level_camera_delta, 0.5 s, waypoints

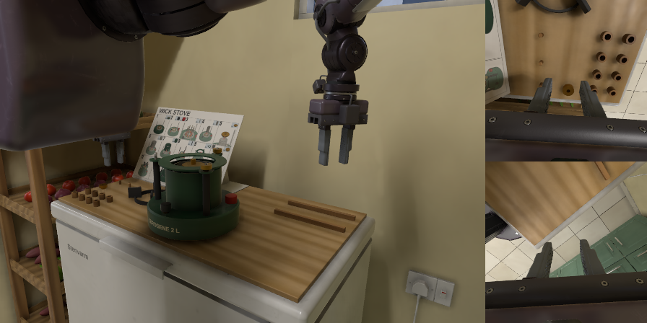R 193 163 664, -1 100 0, 94 1 35, 39. L -428 287 1074, 0 100 0, -56 -1 -83, 39. Base. Camera 407, 0 25 97, 100 -2 0

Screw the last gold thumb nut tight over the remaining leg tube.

R500500500500500500500 L444552523500397500500 B500500500
